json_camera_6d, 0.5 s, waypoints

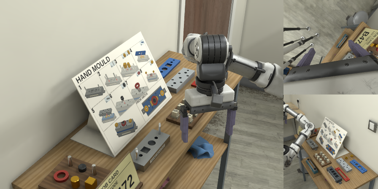R 166 98 985, 3 90 43, -97 13 -21, 110. Camera 894, -1 -84 -55
{"arm": {"position": [0.166, 0.098, 0.985], "rotation": [0.248, 0.409, -0.878, -0.968, 0.129, -0.214], "gripper": 0.110}}

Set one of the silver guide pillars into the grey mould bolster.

{"arm": {"position": [0.052, 0.102, 1.039], "rotation": [-0.057, 0.302, -0.951, -0.998, -0.037, 0.049], "gripper": 0.063}}
